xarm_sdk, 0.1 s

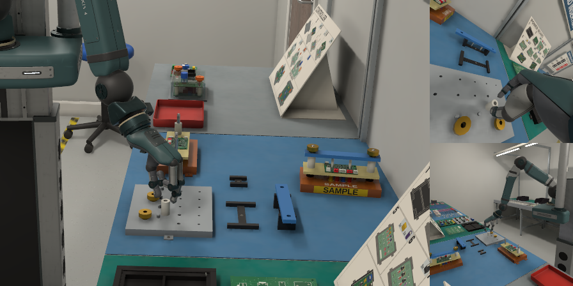R 421 390 59, 5 5 -100, 70 71 7, 14, tips 15 26 124, 15 68 126, 6 43 74. Base. Camera 1730 308 679, -92 13 -36, 12 99 4
arm.set_servo_cartesian([421.3, 389.9, 59.3, 176.3, 0.0, 135.6])
arm.set_gripper_position(124)
arm.move_thumb(15.0, 26.4, 124.0)
arm.move_index(15.0, 67.6, 125.6)
arm.move_middle(6.3, 43.2, 74.0)
base.move(0.0, 0.0, 0.0)

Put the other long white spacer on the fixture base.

arm.set_servo_cartesian([421.4, 390.1, 47.6, 176.2, 0.0, 135.6])
arm.move_thumb(15.1, 26.5, 124.0)
arm.move_index(15.3, 66.9, 125.6)
arm.move_middle(6.3, 43.5, 74.0)
